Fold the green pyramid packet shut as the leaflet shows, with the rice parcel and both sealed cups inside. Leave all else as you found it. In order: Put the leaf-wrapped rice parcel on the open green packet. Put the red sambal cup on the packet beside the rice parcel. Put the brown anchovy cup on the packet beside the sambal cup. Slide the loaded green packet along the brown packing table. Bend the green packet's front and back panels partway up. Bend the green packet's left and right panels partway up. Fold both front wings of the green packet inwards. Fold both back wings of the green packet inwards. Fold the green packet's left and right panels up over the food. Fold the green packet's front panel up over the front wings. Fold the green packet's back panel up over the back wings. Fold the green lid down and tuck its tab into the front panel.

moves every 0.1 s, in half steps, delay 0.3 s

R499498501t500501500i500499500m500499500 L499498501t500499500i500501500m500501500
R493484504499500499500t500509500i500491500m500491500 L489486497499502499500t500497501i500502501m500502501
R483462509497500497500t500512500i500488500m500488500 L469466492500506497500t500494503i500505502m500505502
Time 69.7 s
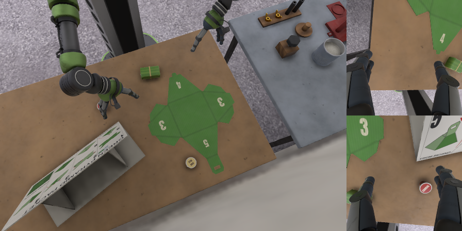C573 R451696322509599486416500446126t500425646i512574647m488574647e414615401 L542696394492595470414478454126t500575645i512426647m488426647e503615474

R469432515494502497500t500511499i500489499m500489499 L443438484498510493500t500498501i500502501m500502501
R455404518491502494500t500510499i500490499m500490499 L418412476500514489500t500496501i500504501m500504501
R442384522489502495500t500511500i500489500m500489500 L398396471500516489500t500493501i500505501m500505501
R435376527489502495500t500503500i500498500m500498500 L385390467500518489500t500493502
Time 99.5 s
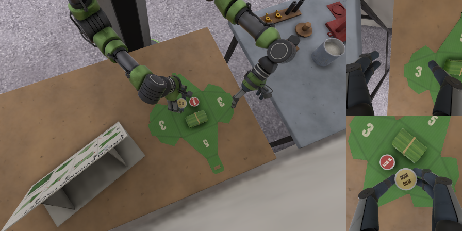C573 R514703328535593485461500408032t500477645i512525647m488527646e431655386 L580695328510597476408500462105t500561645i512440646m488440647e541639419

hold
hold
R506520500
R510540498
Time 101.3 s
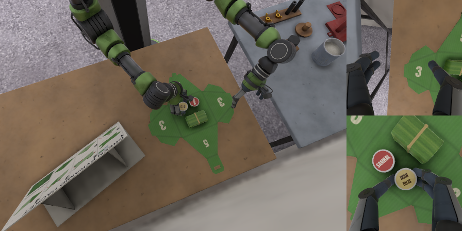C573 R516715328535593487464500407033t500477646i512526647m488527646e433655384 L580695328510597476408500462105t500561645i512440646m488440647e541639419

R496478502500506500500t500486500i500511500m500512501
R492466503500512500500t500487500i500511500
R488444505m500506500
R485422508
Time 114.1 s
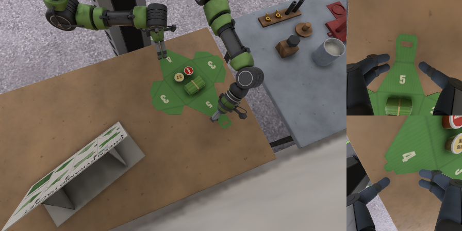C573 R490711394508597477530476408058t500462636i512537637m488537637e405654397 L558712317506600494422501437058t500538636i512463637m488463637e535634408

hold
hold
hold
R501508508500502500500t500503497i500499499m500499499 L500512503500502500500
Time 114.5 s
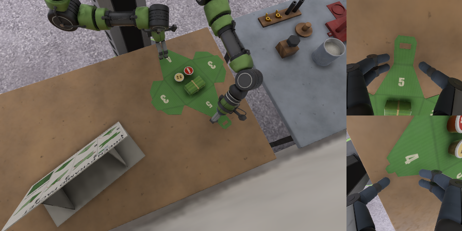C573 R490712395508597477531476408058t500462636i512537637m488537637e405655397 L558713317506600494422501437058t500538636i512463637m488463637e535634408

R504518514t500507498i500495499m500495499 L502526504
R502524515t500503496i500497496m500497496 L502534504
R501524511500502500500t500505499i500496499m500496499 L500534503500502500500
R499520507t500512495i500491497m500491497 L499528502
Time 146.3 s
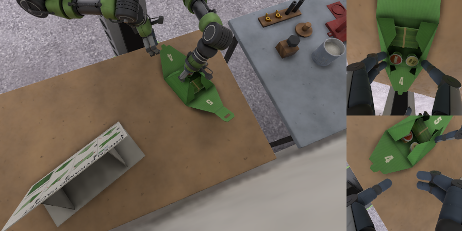C573 R488693388537586464508459409047t500467629i512531630m488531631e385648397 L524697358497599513421505439073t500545645i512455647m488455647e516654443

hold
R499502510
R500500506500500500500
hold
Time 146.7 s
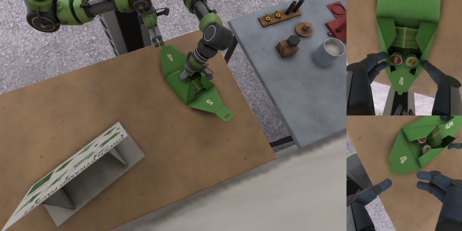C573 R490695397532586461516454412047t500467629i512531630m488531631e390650391 L524697358497599513421505439074t500546645i512455647m488455647e516654443

hold
hold
hold
hold
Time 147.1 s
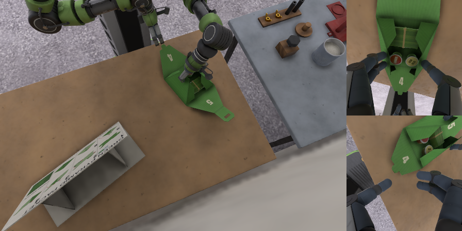C573 R490695397531586461516454412047t500467629i512531630m488531631e391650391 L524697358497599513421505439074t500546645i512455647m488455647e516654443

hold
L500500503
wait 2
R499534502
R499566502
R501590498
R505586494
R513564482
R524536470
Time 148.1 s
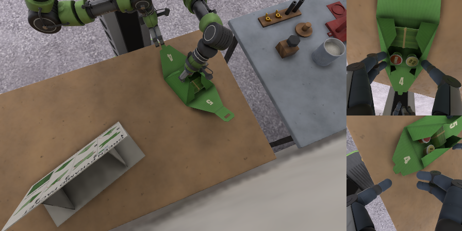C573 R490699397531586461516454412047t500467629i512531630m488531631e390650391 L524697358497599513421505439074t500546645i512455647m488455647e516654443

R533500457503506497500
R536474447505514494500
R532456448506524487500
R524448454507530480500
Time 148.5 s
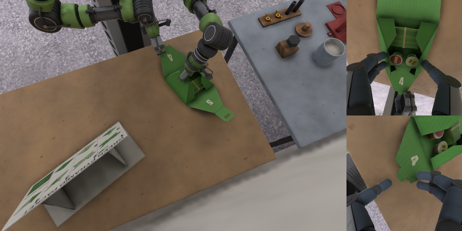C573 R492711395531586461516454412047t500467629i512531630m488531631e391651393 L524697358497599513421505439074t500546645i512455647m488455647e516654443

R519448460505534476500
R519450463505534473500
R523456462502534473500
R527464460502534473500
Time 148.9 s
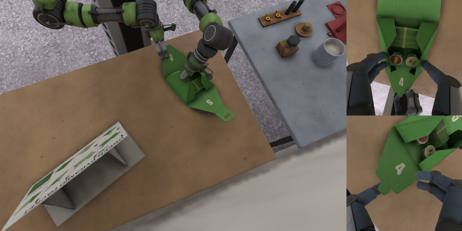C573 R497705386532586460502457410047t500467629i512531630m488531631e393651398 L524697358496599513421505439074t500546645i512455647m488455647e516654443

R530472460502534473500
R531478458502534470500
R533486460502532470500
R533494460502532470500
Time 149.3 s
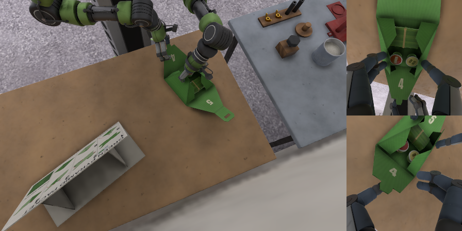C573 R501698380537582456479461410047t500467629i512531630m488531631e392651400 L524697358497599513421505439074t500546645i512455647m488455647e516654443

R534500461502532470500
R534506461501532472500
R532512464501528477500
R529514470503520481500
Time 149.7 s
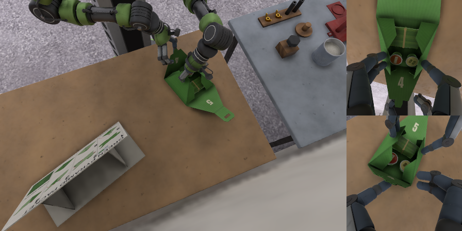C573 R506696373541576450457468416047t500467629i512531630m488531631e392651402 L524697358497599513421505439074t500546645i512455647m488455647e516654443

R524518473507504483500
R521518476513490479500t500500501
R517518478517482475500
R514514483518478473500
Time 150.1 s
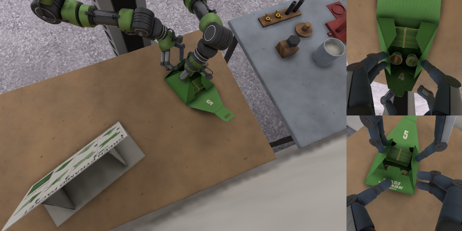C573 R511697367542572445443474422047t500467629i512531630m488531631e393651402 L524697358497599513421505439074t500546645i512455647m488455647e516654443

R511510488515480476500
R509506492513484482500
R507502495508490488500
hold
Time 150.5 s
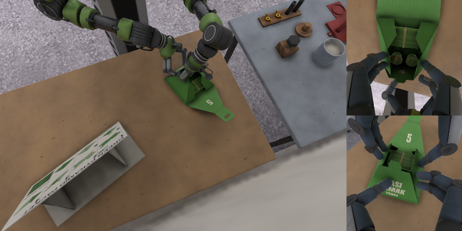C573 R515701364556570456447489416047t500468630i512531630m488531631e396651409 L524697358497599513421505439074t500546645i512455647m488455647e516654443

Rt500500499
hold
hold
hold
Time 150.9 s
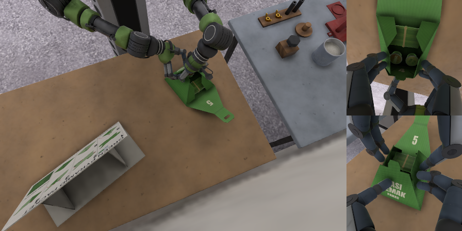C573 R516701363563568462451497413047t500467630i512531630m488531631e397652410 L524697358497599513421505439074t500546645i512455647m488455647e516654443

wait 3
R497500503
hold
hold
R500500503
Rt500500501
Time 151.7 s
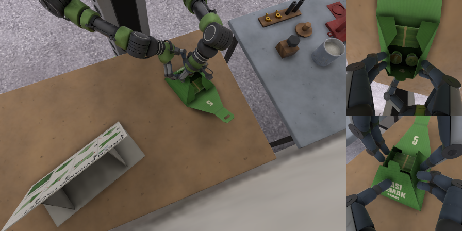C573 R516701363563568463452497413047t500467629i512531630m488531631e397652410 L524697358497599513421505439074t500546645i512455647m488455647e516654443

hold
L499484502t500492490i500508490m500508490
L499456502t500488484i500512485m500511485
L517432496490498505500t500490488i500510488m500509488
L549420487474498514500t500491498i500506499m500506499
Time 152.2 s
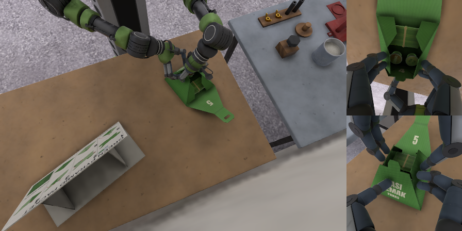C573 R516701363563568463452497413047t500467630i512531630m488531631e397652410 L524697358497599513421505439074t500546645i512455647m488455647e516654443

L592432474458496524500t500483493i500512496m500512496
L632454459447496528500t500499499i500500499m500501499
Rt500500499 L646482434441496531500t500495494i500505494m500505494
L638508406438494531500t500509500i500495498m500495498
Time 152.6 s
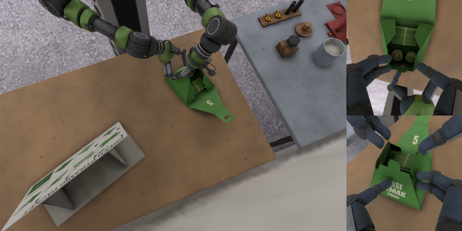C573 R516701363563568463452497413047t500467630i512531630m488531631e397652410 L528688357492600506421498439046t500531633i512468635m488468636e518654443

L613530383437494533500m500496498
L588550369438494531500
L563568377441494528500
L542586404448494526500
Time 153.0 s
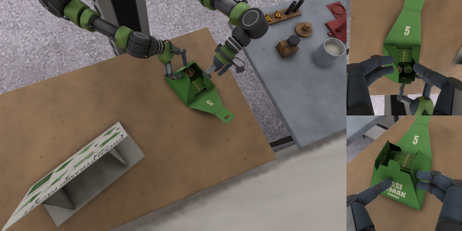C573 R516701363563568463452497413047t500467629i512531630m488532631e397652410 L546684347477595479425469442037t500526629i512473631m488473631e526652440

L524594436459494520500
L509594463
L494580476
Rt500501501 L479554479
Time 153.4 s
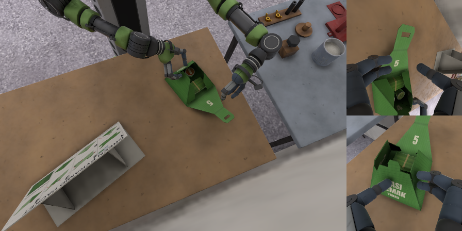C573 R516701363563568463452497413047t500467629i512531630m488531631e397652410 L558693327463578450434440455047t500533630i512469631m488469631e537646429

L465526480496504499500
L454496483493516499500
L451474492490528499500
L455458506489542498500
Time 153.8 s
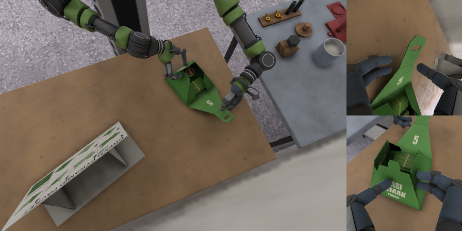C573 R516701363563568463452497413047t500467629i512531630m488532631e397652410 L559706321460570441438432460047t500533630i512469631m488468631e544639421

L460450518494548498500
L462446528500552497500
L463448534510550501500
Rt500500499 L461450535519544506500
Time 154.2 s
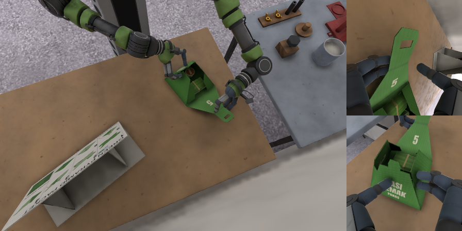C573 R516701363563568463452497413047t500468630i512531630m488532631e397652410 L551703319452568444433431474047t500533630i512469631m488468631e546635415

L461456532533534511500
L461462530553522512500
L459470528569512510500m500501500
L458480530581506505500
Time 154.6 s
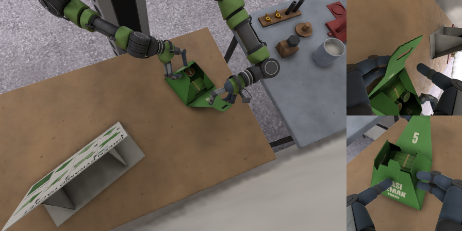C573 R516701363563568463452497413047t500468630i512531630m488532631e397652410 L545696324439569462429431489048t500533630i512469631m488468631e547631411

L460488537575504502500
L462494544558508503500
L465498552529508507500
L466500558494504510500m500501500
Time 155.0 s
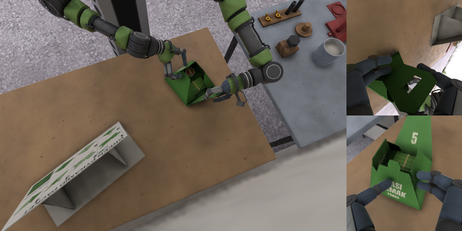C573 R516701363563568463452497413047t500467629i512531630m488532631e397652410 L540692329434574489431433473048t500533630i512469631m488468631e546629407

R500500500 L470500559465498509500
Rt500500501 L476500558447494509500
R503498500 L479498554437490508500
L483500549431488509500
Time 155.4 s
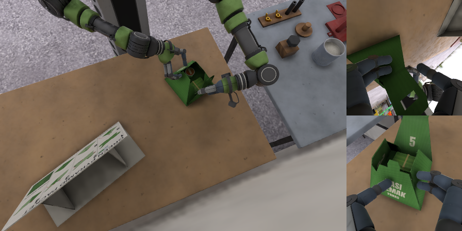C573 R516701363563568463452497413047t500467629i512531630m488532631e397652410 L534691336432573508431439461047t500533630i512469631m488469630e543631409

R503500500500502500500 L487502545429488505500
R501500498 L490504539432488504500m500499500
L492504533438488501500
L495506527448490499500
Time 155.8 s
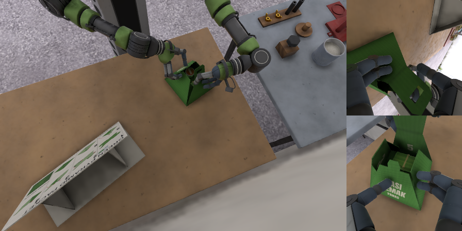C573 R516701363563568463452497413047t500467630i512531630m488532631e398652410 L530692345429567479436426482047t500533630i512469631m488469630e533647431

L497504521460492497500
L498502514476494497500
Rt500501499
R500500500 Lm500498501
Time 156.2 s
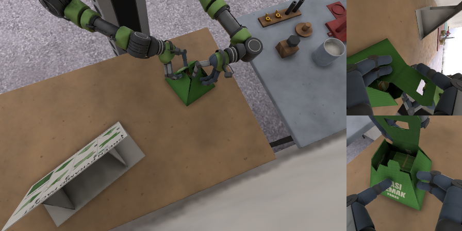C573 R516701363563568462451497413047t500467630i512531630m488532631e398652410 L529692349431555454436423504047t500533630i512469631m488469630e528652441

hold
hold
L496504507492510491500
L496504510484518478500m500497501
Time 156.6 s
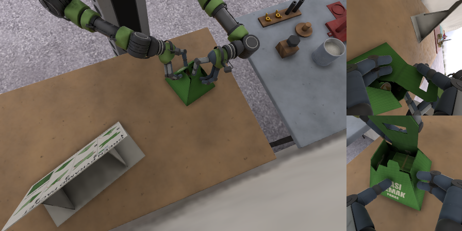C573 R516701363563568462451497413047t500467629i512531630m488532631e398652410 L529692350432552448435424509047t500533630i512469631m488470630e527652443

L494506513480522469500
Rt500501500 L491506513479520463500
L489508512479516460500
L489508512479514460500
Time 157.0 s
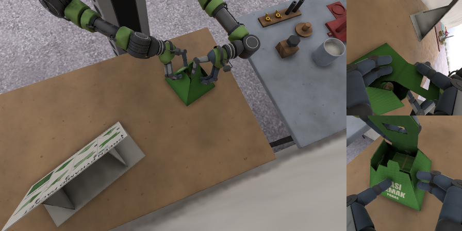C573 R516701363563568462451497413047t500467629i512531630m488532631e398652410 L529692351433554449431429516047t500533630i512469631m488469631e527652442

L491508511480512462500
L492508509482510466500
L493508508485510468500
Rt500501501 L495508506487510473500
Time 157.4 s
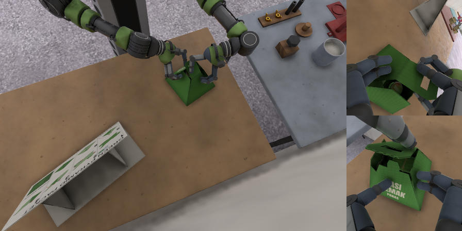C573 R516701363563568462451497413047t500467629i512531630m488532631e398652410 L528694352442562447419450532048t500533630i512469631m488467631e524653445

L495506506490508478500
L496504505492506482500m500501500
Rt500501500 L496504505493506486500t500499500
R500500500500502500500 L497504503493506486500m500502499
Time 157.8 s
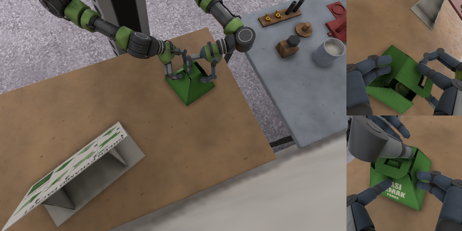C573 R516701363563568462451497413047t500467630i512531630m488532631e398652410 L527695353448566445415465539048t500533630i512469631m488467631e522654447

L497502503494506489500
L497502503495504490500
L499504504
L499506504498502496500
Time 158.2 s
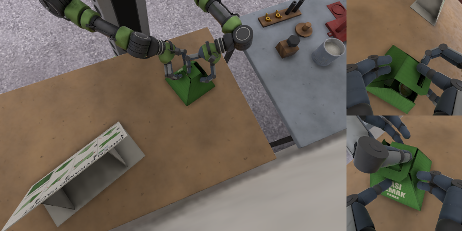C573 R516701363563568462451497413047t500468630i512531630m488532631e398652410 L527695353452567444414474543048t500533630i512469631m488467631e521654448

hold
L499506504
hold
hold
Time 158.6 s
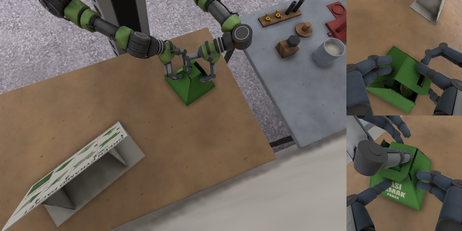C573 R516701363562568462451497413047t500467630i512531630m488532631e398652410 L527695353453568443413477545047t500532629i512469631m488468630e520654448

R496496502t500492511i500509511m500508511 L500502503506494511500t500510511i500491510m500492510
R490494502t500483517i500517516m500516516 L503498500511490521500t500518518i500483516m500484516
R479488506t500482517 L509486492513486525500t500528516i500477513m500477513
R469484508502500501500m500508506 L514470481510488522500t500524508m500484506
R447470512503500503500t500495504i500502502 L522452474505490515500t500515501i500488502m500488502
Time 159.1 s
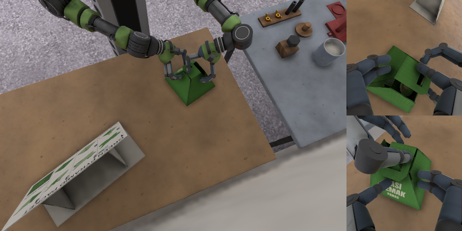C573 R515701363563568462451497413063t500460639i512540640m488540641e397651410 L527695354451567444414472542064t500540639i512460640m488460640e521654448

R425462516506500505500t500500499 L521442476503492508500t500504499
R406452516509500508500t500502497 L513450488510492501500t500499498
R395448514511500509500 L503462500520490496500t500498499i500499500
R398452507511500509500 L491472511530478489500
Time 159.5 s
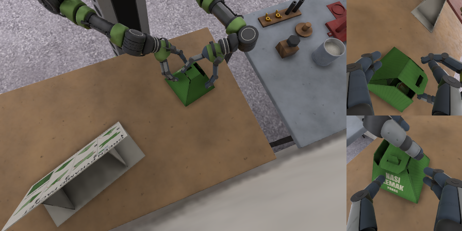C573 R509697364562570463451498413083t500449649i512548646m488548647e392649415 L530690350448565445415462536106t500563647i512441647m488441647e524653445

R408458502511500509500 L484476518539464486500
R430468498 L482476524543452482500
R452478498506500505500 L480480525544444480500
L482486524544442477500
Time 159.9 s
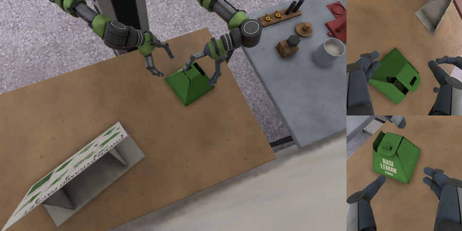C573 R494691366559574467451500413081t500451646i512548646m488548647e389645425 L530685350454572449411461525105t500561646i512440647m488440647e523653445

L480494523544440477500
R496498499 L480502523544440477500
L482508521544440477500
L483512520540444479500
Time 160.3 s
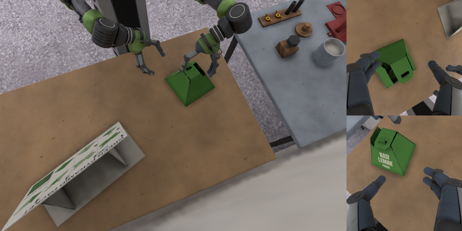C573 R487687365557577470451502413081t500451646i512548646m488548647e392643434 L528683354477588459405470489105t500561646i512440647m488440647e517655452

L486512517533452481500
L488512514526464486500
L491508511519474490500
L495506506511484494500
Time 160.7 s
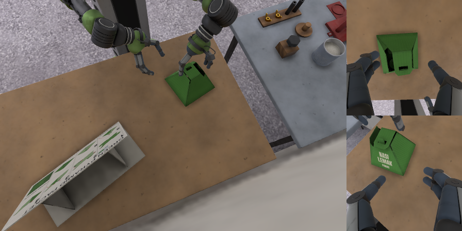C573 R486687365556577470451502413081t500451646i512548646m488548647e392643434 L525685358501598479413491451105t500561646i512440647m488440647e513656456

L497504503507490495500
L500502503
hold
hold
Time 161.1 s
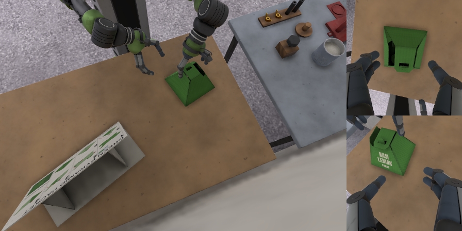C573 R486687365556577470451502413081t500451646i512548646m488548647e392643434 L525686359507599488419499441105t500561646i512440647m488440647e512656456

hold
L497520500500504500500
L494542498500506500500
L494562498
L496568499
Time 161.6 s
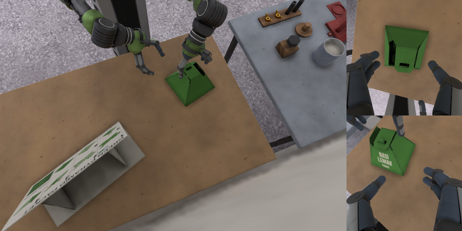C573 R486687365556577470451502413081t500451646i512548646m488548647e392643434 L525687360508599489420500440105t500561646i512440647m488440647e512656456

L499564502
L499556502
L499546502
L500536500
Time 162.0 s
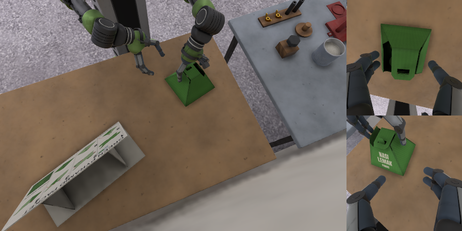C573 R486687365556577470451502413081t500451646i512548646m488548647e392643434 L524695359508599489418501442105t500561646i512440647m488440647e512656457

L500526500
L500520500
Lm500501500
hold
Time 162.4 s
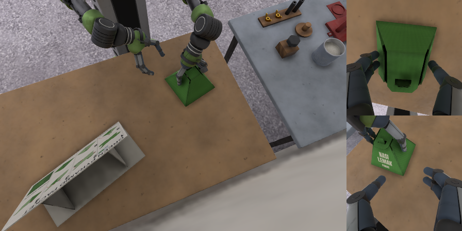C573 R486687365556577470451502413081t500451646i512548646m488548647e392643434 L524703359508599489418501442105t500561646i512440647m488440647e512656458

hold
hold
L500488503t500499500
L500472503
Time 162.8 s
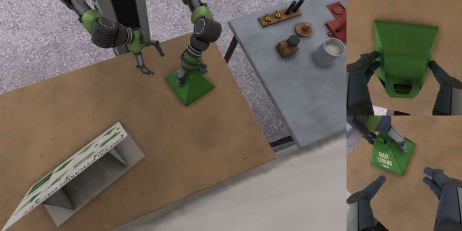C573 R486687365556577470451502413081t500451646i512548646m488548647e392643434 L524705359508599489418500442105t500562646i512440647m488440647e512656458

L499448502
L500424500
L500400500
L502384504
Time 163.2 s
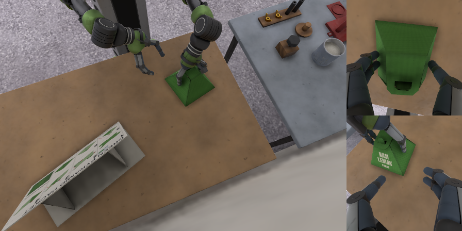C573 R486687365556577470451502413081t500451646i512548646m488548647e392643434 L524702359508599489418500442104t500561646i512440647m488440647e512656458

L510382519
L522388538
L540408564
L551432582
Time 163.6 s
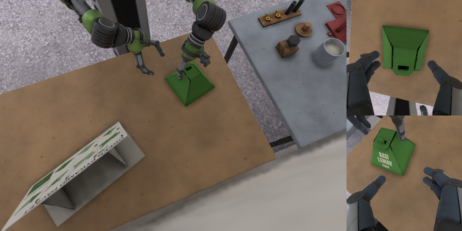C573 R486687365556577470451502413081t500451646i512548646m488548647e392643434 L524685360508599489418500442104t500561646i512440647m488440647e512656455

L552456583
L544472571
L529486546
hold
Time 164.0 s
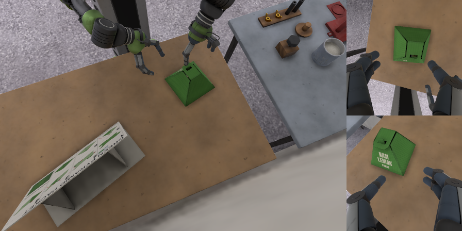C573 R486687365556577470451502413081t500451646i512548646m488548647e392643434 L530673368508599488418500442104t500561646i512440647m488440647e513656457

L505498510
hold
hold
hold
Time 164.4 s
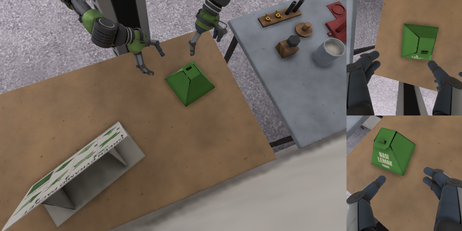C573 R486687365556577470451502413081t500451646i512548646m488548647e392643434 L535671376508599489418500442104t500561646i512440647m488440647e512656461

hold
hold
hold
hold
